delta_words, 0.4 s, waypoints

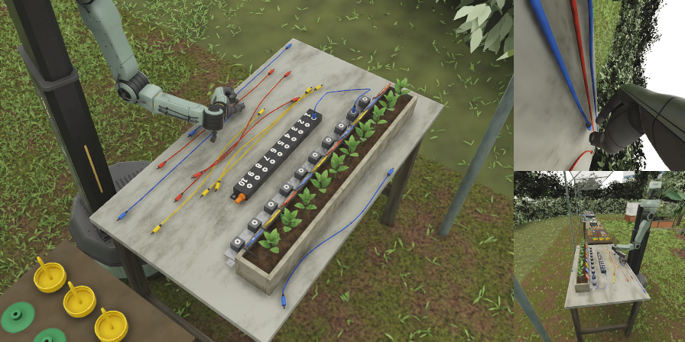R -69 1441 1518, 69 50 53, -60 -3 80, 9, tips 20 36 149, 21 76 150, 8 52 89, -13 49 79. Base. Camera 2270, 0 77 63, 100 0 0

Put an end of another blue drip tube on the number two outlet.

R right 9 down 14 near 7 tipleft 1t500500500i500499500m500500499r500500500 B500500500
